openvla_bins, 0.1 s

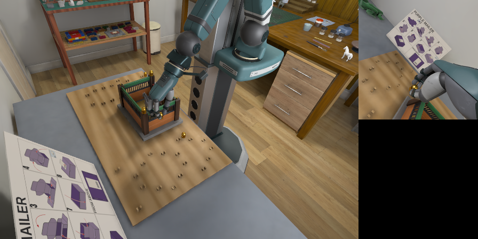R -63 -21 702, -9 73 68, -72 42 -55, 10, tips 16 32 124, 24 58 125, 6 58 126. Base. Camera 653, 6 -71 -70

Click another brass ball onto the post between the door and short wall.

128 112 140 126 134 132 0 128 129 128 128 128 128 128 128 128 128 128 128
